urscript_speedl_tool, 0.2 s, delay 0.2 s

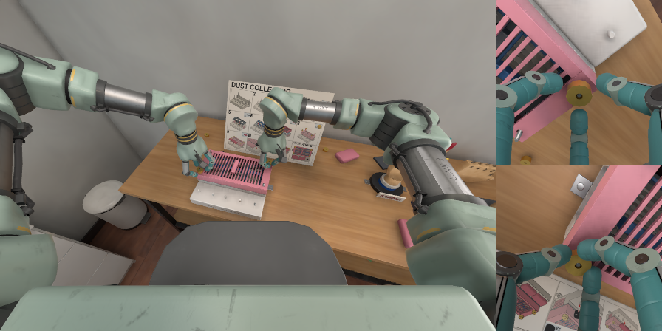R 79 490 397, 1 100 0, -97 1 25, 17, tips 0 -17 145, 15 -2 143, -4 17 143. L -178 486 364, 0 100 0, -44 0 -90, 36, tips 0 26 147, 23 -13 147, -23 -13 146. Base. Head 0 52. Camera 590, 0 79 61, 100 0 0

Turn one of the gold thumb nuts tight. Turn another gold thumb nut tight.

speedl(in_tool([0.000, 0.000, 0.000, 0.00, 0.00, 0.00]), a=5) # right
rq_move(207) # right
set_thumb([0.000, -0.025, 0.004]) # right
set_index([0.025, 0.022, 0.006]) # right
set_middle([-0.030, 0.004, 0.006]) # right
speedl(in_tool([0.000, 0.000, 0.000, 0.00, 0.00, 0.00]), a=5) # left
rq_move(188) # left
set_thumb([0.000, 0.000, 0.000]) # left
set_index([0.000, 0.000, 0.000]) # left
set_middle([0.000, 0.000, 0.000]) # left
set_base([0.000, 0.000, 0.00])
set_head([0.00, 0.00])
